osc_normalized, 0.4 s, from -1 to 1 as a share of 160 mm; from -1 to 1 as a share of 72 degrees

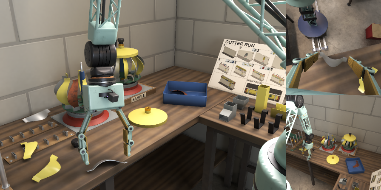R 590 136 828, -22 17 -96, 36 93 8, 131. Base. Camera -42 624 1371, 64 -67 -38, -73 -69 -1

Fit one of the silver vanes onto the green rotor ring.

[0.024, -0.134, 0.103, 0.180, -0.031, -0.078, -0.15, 0.000, 0.000, 0.000]
